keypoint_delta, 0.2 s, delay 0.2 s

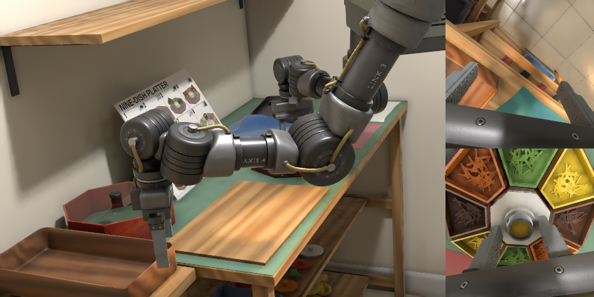R 145 627 1916, 0 100 0, -98 0 -18, 50. L -159 539 1118, 0 100 0, 2 0 -100, 110. Base. Camera 695, -3 31 95, 99 10 0

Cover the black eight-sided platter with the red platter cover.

R491482489500499506500499502 L500500500 B500500500
